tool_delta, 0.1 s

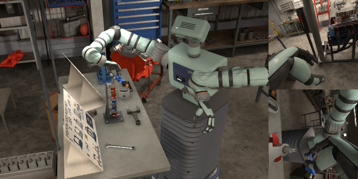R -112 762 1363, 40 84 -36, 76 -9 64, 9, tips 13 26 104, 20 46 105, 6 49 104. L 259 738 872, -36 88 -31, -66 -1 75, 38, tips 13 -14 105, 20 -65 105, 5 -64 106. Base. Camera 1074, -1 53 85, 100 2 0

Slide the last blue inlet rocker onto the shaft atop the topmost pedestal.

R515502482509498515491t502519493i498489496m499492496 L500500500500500500501i500501500 B500500500
